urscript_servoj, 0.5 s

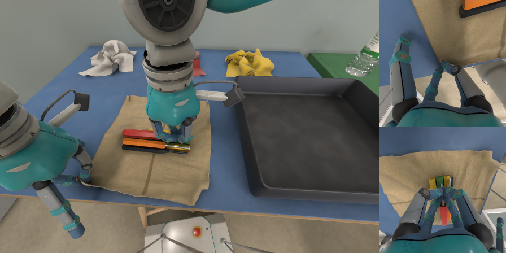R joints 72 20 -87 102 70 -79 -19, 319 -12 40, -1 -1 -100, -47 89 0, 0, tips 0 -6 122, 6 0 123, 0 7 123, -7 0 123. L joints 60 47 -92 129 -123 76 26, 265 168 23, -1 0 -100, 28 -96 0, 0, tips 0 6 126, 76 0 122, 0 -7 128, -84 0 118. Torso joints 491. Base. Head -9 52. Camera 151 -11 278, 61 -9 -79, -15 -99 0
servoj([1.2512, 0.3407, -1.5266, 1.7889, 1.2145, -1.3774, -0.3255]) # right
rq_move(254) # right
set_thumb([0.000, -0.006, 0.122]) # right
set_index([0.006, 0.000, 0.123]) # right
set_middle([0.000, 0.007, 0.123]) # right
set_ring([-0.007, 0.000, 0.123]) # right
servoj([1.0555, 0.8188, -1.6022, 2.2571, -2.1541, 1.3350, 0.4483]) # left
rq_move(255) # left
set_thumb([0.000, 0.006, 0.126]) # left
set_index([0.076, 0.000, 0.122]) # left
set_middle([0.000, -0.007, 0.128]) # left
set_ring([-0.084, 0.000, 0.118]) # left
set_torso([0.491])
set_base([0.000, 0.000, 0.0000])
set_head([-0.1503, 0.9021])

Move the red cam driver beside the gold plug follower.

servoj([1.2455, 0.3385, -1.5309, 1.7825, 1.2081, -1.3714, -0.3277]) # right
rq_move(255) # right
set_thumb([0.000, 0.010, 0.111]) # right
set_index([-0.020, 0.000, 0.103]) # right
set_middle([0.000, -0.019, 0.103]) # right
set_ring([0.020, 0.000, 0.102]) # right
set_thumb([0.000, -0.015, 0.113]) # left
set_middle([0.000, 0.023, 0.109]) # left
